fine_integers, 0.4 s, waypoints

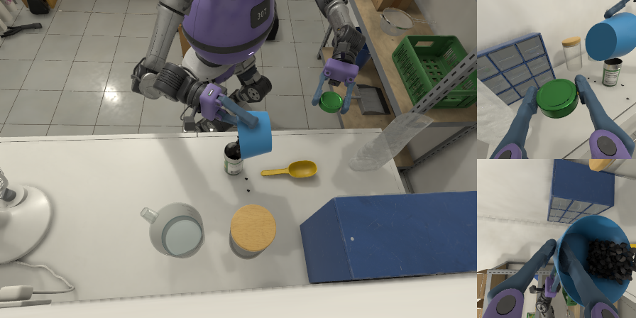R 513 -491 252, 96 25 -10, -13 9 -99, 3. L 608 -263 201, 37 -91 -21, -93 -38 0, 63. Camera 696 -781 742, -26 37 -89, 75 66 5
51263,-49117,25155,-13260,11526,-8912,309,60798,-26258,20087,16670,-11223,13530,6286

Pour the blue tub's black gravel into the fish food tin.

50133,-48003,25144,-13287,10454,-10398,21,60854,-26200,20067,16676,-11213,13521,5357
